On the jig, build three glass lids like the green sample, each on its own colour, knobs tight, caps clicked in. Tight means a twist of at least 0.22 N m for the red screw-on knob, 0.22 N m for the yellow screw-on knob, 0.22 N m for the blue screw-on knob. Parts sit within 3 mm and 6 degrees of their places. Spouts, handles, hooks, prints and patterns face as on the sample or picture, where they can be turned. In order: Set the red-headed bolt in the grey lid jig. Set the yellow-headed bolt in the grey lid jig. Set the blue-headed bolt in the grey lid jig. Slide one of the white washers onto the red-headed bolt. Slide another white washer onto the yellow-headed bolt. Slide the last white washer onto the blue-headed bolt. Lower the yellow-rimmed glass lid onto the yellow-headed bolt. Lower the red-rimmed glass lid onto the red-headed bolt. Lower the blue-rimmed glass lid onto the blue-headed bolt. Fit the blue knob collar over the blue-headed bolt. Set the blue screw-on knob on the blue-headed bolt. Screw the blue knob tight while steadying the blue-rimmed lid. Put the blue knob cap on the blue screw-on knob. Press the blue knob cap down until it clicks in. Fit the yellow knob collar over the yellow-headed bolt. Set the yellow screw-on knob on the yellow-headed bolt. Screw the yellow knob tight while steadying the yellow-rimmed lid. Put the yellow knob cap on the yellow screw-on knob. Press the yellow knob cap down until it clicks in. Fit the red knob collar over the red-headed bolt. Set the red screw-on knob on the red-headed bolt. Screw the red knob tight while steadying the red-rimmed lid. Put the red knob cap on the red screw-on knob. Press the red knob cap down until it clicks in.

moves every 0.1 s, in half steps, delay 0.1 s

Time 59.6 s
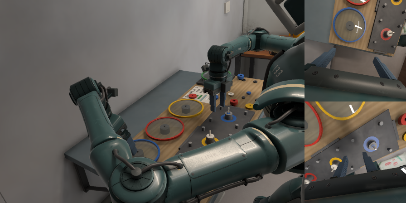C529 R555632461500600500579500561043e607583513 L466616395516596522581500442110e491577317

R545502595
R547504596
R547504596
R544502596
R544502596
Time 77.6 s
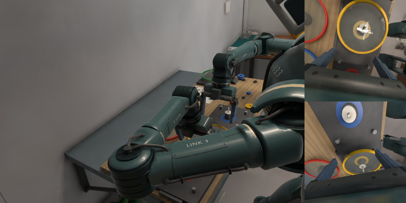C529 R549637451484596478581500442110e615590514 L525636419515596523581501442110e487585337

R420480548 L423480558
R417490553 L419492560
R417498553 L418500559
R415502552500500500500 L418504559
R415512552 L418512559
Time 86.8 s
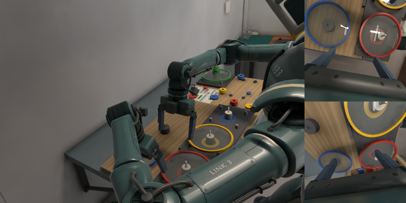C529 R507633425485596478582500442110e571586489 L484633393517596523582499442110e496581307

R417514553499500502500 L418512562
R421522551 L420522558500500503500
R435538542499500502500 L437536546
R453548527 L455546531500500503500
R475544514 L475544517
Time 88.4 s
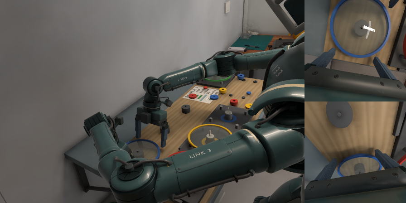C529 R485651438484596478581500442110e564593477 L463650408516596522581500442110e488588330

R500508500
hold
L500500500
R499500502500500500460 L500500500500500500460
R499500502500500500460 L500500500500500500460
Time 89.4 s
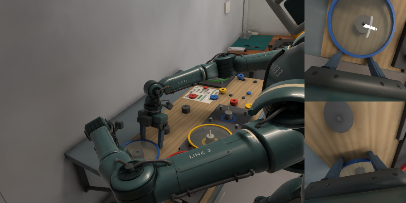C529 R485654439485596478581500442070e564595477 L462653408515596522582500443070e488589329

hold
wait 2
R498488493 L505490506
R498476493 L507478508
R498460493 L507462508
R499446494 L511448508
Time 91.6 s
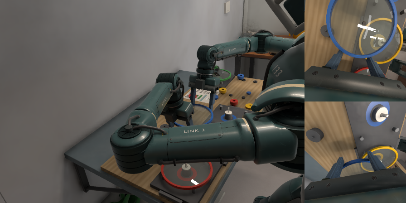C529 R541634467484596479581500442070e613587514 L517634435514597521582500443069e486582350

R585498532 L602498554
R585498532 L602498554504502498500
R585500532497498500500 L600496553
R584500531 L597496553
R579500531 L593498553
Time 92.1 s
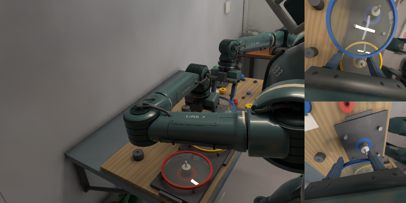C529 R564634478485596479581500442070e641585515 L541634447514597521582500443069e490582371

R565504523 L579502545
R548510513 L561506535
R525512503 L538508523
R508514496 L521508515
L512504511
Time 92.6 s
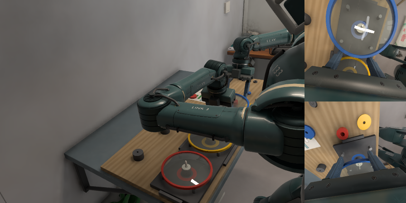C529 R578636485484596479581500442070e661581510 L555636454515597521582500443069e497583385

hold
R495500489
hold
R495502489 L507498510
R498508489 L510504510501502498500
R498518489493498502500 L510512510
R498526489492498501500 L511518508500500497500
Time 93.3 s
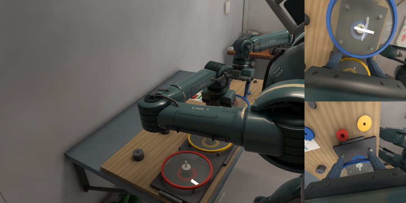C529 R578638485485597479581500441070e661581509 L555638454515597520582500442069e498584386

R497528488492498501500 L509520509500500497500
R495526489 L509520509
R495526489 L509522509
R494526488 L509522509
R494526488 L507522508
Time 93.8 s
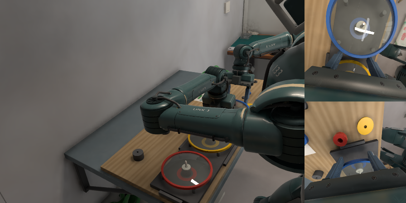C529 R579644485485596476581498441070e661582509 L556643454515597518582498443069e499587387

R494520488 L507518510
R495514489 L509512509
R494508488 L509506509
hold
hold
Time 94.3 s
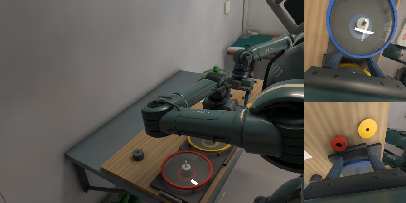C529 R579649485485596476581498442070e661583509 L556648454515597518582498443069e499589387

hold
R498500493 L503496502
R501498498496498502531 L500496497504500498531
R503498502 L498496496
R504498505 L498498496
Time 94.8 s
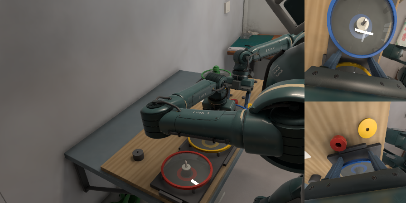C529 R579649485484595475582498442077e661583509 L556648454515597519582498443080e499590386

L498498499
hold
hold
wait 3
R500492500 L500484500
R500484500 L500468500500502500500
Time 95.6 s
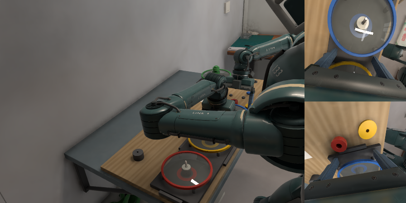C529 R580649485484595474582498442101e662583509 L556648453516597519582498443100e498589385

R500472503503500500500 L500458500502504497500
R499464504 L500460503503508492500
R494458515505500496500 L501464506508514486500
R486458529509500494460 L501468508513522482500
R478468544510500493460 L500474510515524479500
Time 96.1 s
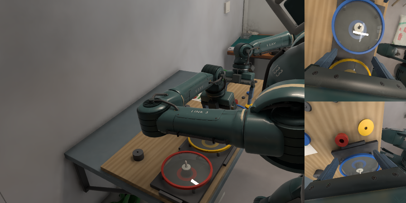C529 R579641487485596476582498442101e662582509 L556638454522595521578496438100e496587383

R474478553510500493460e467498515 L498474516514524478460
R472488559510500493468e462498515 L496478519514526478460
R471496560512500494500 L492484521515526479460
R472500559512500494500 L491490523515524479460
R471500560512500494500 L491494523514524478460
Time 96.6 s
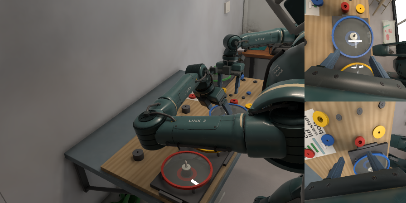C529 R573636501491599486582499442061e653582513 L555632458545586525561492421080e495592378

R471502560510500493500 L491496523514526478460
R472506559510500493500 L491498523515526479460
R476512554512500494500 L491500523515526479460
R479516546511500495500 L489500522515524479460
R485520534508500496500 L489502522515524479465
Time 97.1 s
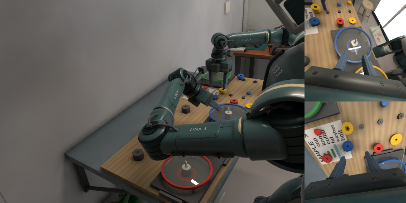C529 R565638516498600496582500442056e642584515 L552631464566572523539493408035e497601379

R490522520505500496500 L490504520515524479500
R496520509 L492508514514524481500
R499514502 L496510509512520484500
R500506500 L499508504507512490500
R500502500
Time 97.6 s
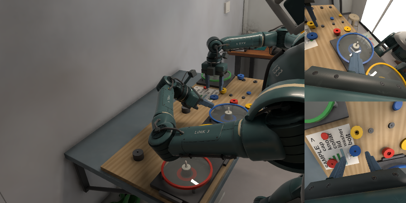C529 R563642521500600500582500442056e638585515 L550633468582556515519499402000e503607384

hold
hold
R500514500
R500530500
R498546499
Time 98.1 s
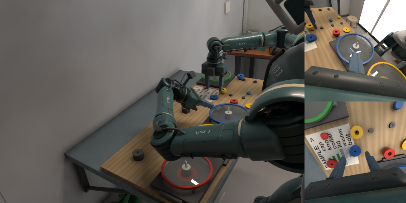C529 R563644521500600500582500442056e638586515 L550633468583554514517500401000e504608385

R498552499
R500540500
R500524500
R500510500
hold
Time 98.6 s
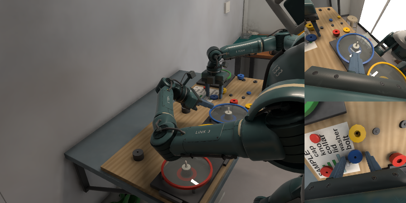C529 R563654521500600500582500442056e637589515 L550633468583554514517500401000e504608385

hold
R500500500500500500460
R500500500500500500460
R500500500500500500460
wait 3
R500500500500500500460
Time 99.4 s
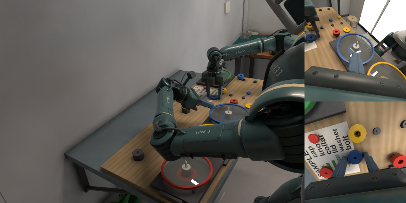C529 R563654521500600500582500442045e637589515 L550633468583554514517500401000e504608385

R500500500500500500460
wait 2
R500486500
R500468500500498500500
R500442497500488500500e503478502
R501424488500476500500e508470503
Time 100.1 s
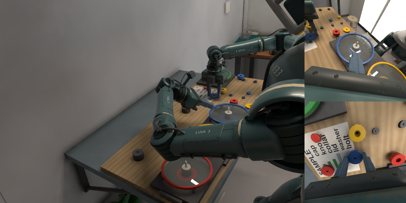C529 R563651521500600500582500443040e638588515 L550633468583554514517500401000e504608385

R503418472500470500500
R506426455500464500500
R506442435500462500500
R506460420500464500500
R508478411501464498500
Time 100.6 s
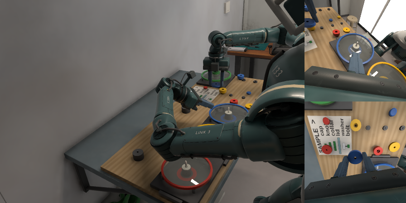C529 R563633512499600500594501467040e639582516 L550633468583554514517500401000e504608385

R507488409500462497500
R507494406498462499500
R508496407500464500500
R508498407500464500500
R507502409498464499500
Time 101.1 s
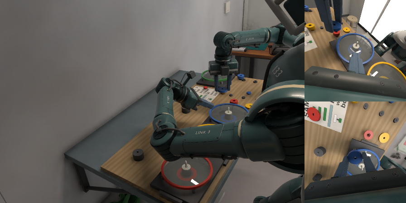C529 R566629488500600501600500500040e635582516 L550633468583554514517500401000e504608385

R506510418498468499500
R505516432500474500500e461502499
R504516461500486500500
R501514486
R500510497
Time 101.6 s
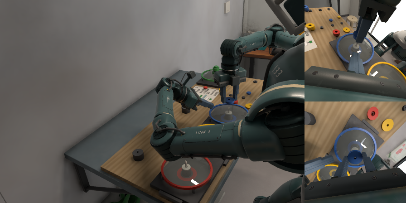C529 R567631469500600501597500525040e626583516 L550633468583554514517500401000e504608385

hold
hold
R499512502
R498526503
R500536503
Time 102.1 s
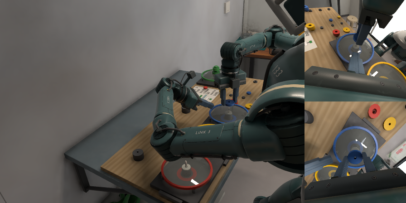C529 R567634469500600500597500525040e626584516 L550633468583554514517500401000e504608385

R500538503
R500532500
R500524500
R500514500
hold
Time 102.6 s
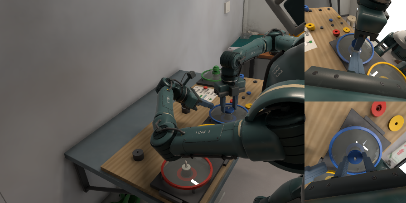C529 R567642469500600500597500525040e626587516 L550633468583554514517500401000e504608385

hold
R500500500500500500516
hold
hold
hold
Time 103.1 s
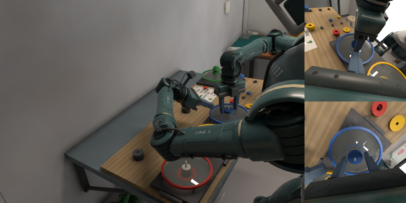C529 R567642469500600500597500525055e626588515 L550633468583554514517500401000e504608385

hold
hold
R500484500
R502466504
R510452524
R522450551
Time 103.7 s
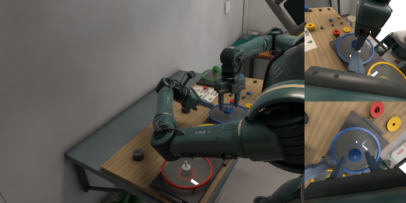C529 R567638470500600500597500525056e627586516 L550633468583554514517500401000e504608385

R533466576500502500500
R540486591500502500494
R543500598500502500500
R543504601500502500500
R543504598500502500500
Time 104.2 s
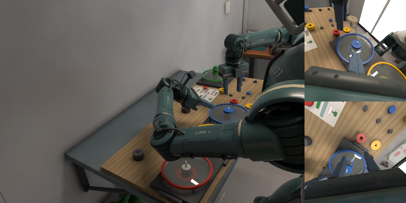C529 R576632491500600500597500524050e646582514 L550633468583554514517500401000e504608385

R543506598
R543506598500502500500
R543506598
R543504598
R541504599500502500500
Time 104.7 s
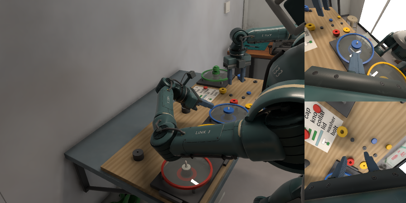C529 R588634517500600499598501522050e662580509 L550633468583554514517500401000e504608385

R541504599
R543506598
R543506598503502500500
R543506598
R540508598500502500500
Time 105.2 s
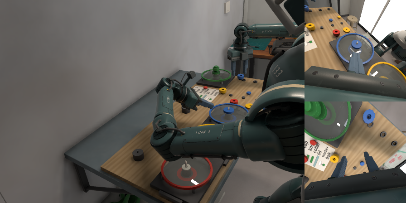C529 R599635543500600500598500521050e666579507 L550633468583554514517500401000e504608385

R541512597500502500500e479502512
R535520588e475500514
R529526573
R517530545
R507526520
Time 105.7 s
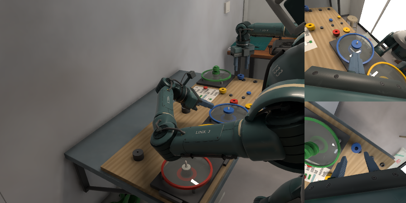C529 R608640566500600499598500520050e660580510 L550633468583555514517500401000e504608385

R501516506502502501500
hold
hold
hold
R498512499500498500500
R499526502
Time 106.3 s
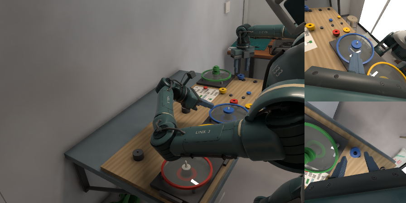C529 R609643567500600500598500519050e659581510 L550633468583554514517500401000e504608385

R499540502500498500500
R500544500500498500500
R500534500
R500520500
hold
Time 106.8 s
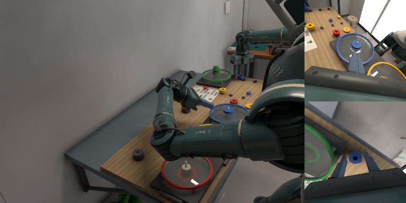C529 R609652567500600500598500521050e658583511 L550633468583554514517500401000e504608385

R500502500
hold
R500500500500500500460
R500500500500500500460
R500500500500500500460
R500500500500500500461
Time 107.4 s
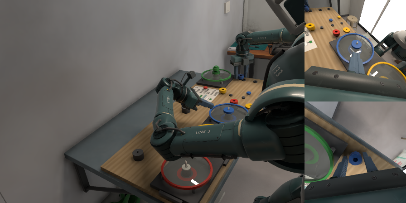C529 R609653567500600500598500521040e657583511 L550633468583554514517500401000e504608385

hold
hold
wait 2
R500486500
R500468500500498500500
R498440496500488500500
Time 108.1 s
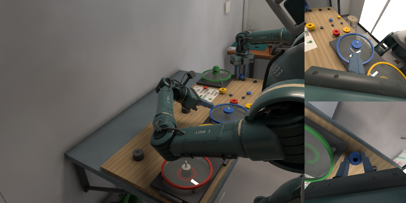C529 R609651567500600500598500521034e657583511 L550633468583554514517500401000e504608385

R497422490500476500500
R490412476500468500500
R485416459500464500500
R475434440501462498500
R469456423501462498500
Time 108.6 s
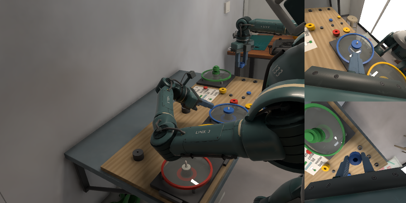C529 R606631561499600500590500544034e661579510 L550633468583554514517500401000e504608385

R464476414498462499500
R462492410497462500500
R460500409498462499500
R461502407500462500500
R461500407500462500500
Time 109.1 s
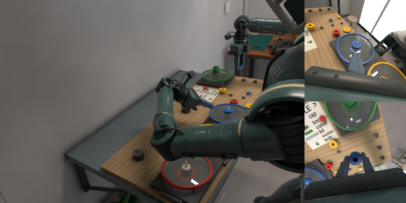C529 R596626538500600501569499572034e665578508 L550633468583554514517500401000e504608385

R460500409497464500500
R460500409497462500500
R460502409500462500500
R461502407500462500500e469500515
R460500409500464500500e460500518
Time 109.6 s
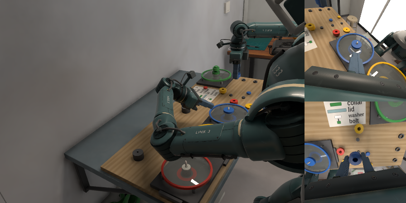C529 R586626514500600501541499591034e662579509 L550633468583554514517500401000e504608385

R460500409500462500500e454502519
R460500409498462499500e443502520
R460500409498462499500
R460500409500462500500
R461504407500462500500
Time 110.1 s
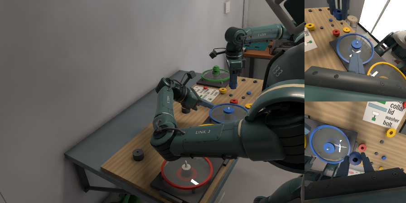C529 R576626490500600500508500600034e648579514 L550633468583554514517500401000e504608385

R462506410499464502500
R467512424499468502500
R473518438500476500500
R484518464498486499500
R493516485
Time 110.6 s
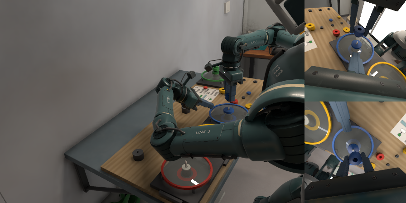C529 R567629470500600501480499598034e628582516 L550633468583555514517500401000e504608385

hold
R500504500
hold
hold
R500506500500488500500
R499512502500476500500
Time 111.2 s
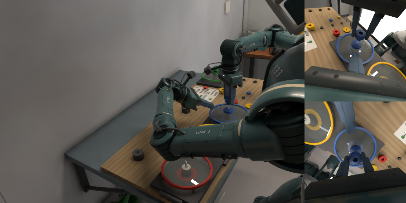C529 R567631469500600500478500598034e626583516 L550633468583554514517500401000e504608385

R499516502500470500500
R499518502500470500500
R500518500500470500500
R500516500500472500500
R500516500500482500500
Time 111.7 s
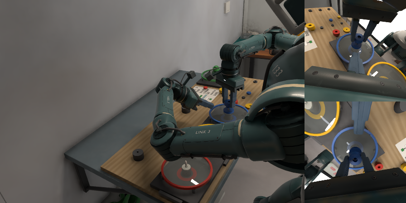C529 R567635469500600500453500588034e626585516 L550633468583554514517500401000e504608385

R500516500
R500510500
hold
L500500500
hold
R500504500502508501500
R500504500502548501500e502498501
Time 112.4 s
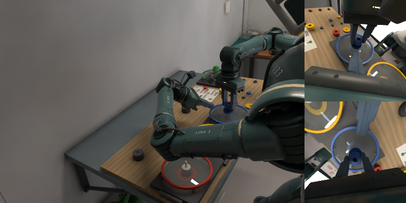C529 R567637469500600500448500586034e626586516 L550633468583555514517500401000e504608385

R499504502500590500500
R499504502500612500500
R500504503500618500500
R500504503500618500500
R500504503500618500500e501504498
